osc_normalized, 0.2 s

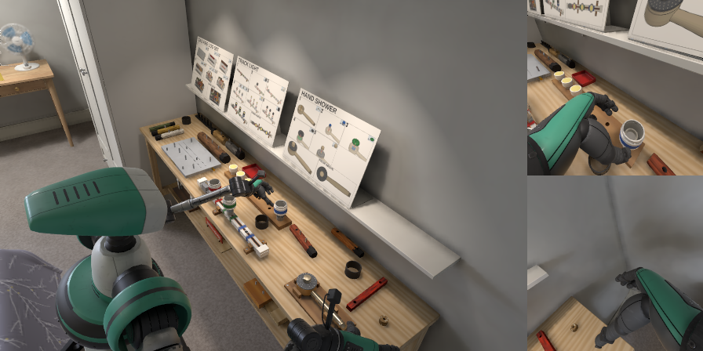R 499 -501 269, 72 25 -64, 34 -94 1, 96, tips 15 -12 123, 21 106 124, 4 106 125, -13 107 122, -28 104 102. L 681 214 146, 56 -32 -76, -50 -87 0, 70, tips 15 -4 124, 24 -89 125, 6 -89 125, -10 -41 66, -21 -39 60. Base. Camera 9 -760 1096, 45 68 -58, 84 -54 1

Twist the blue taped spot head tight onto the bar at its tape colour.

[0.000, 0.000, 0.000, 0.000, 0.000, 0.000, -1.00, 0.000, 0.000, 0.000, 0.000, 0.000, 0.000, 0.000, 0.000, 0.000, 0.000, 0.000, 0.000, 0.000, 0.000, 0.000, 0.053, -0.025, -0.077, 0.013, -0.007, 0.015, -0.45, 0.000, 0.000, 0.000, 0.000, 0.000, 0.000, 0.000, 0.000, 0.000, 0.000, 0.000, 0.000, 0.000, 0.000, 0.000, 0.000, 0.000, 0.000]
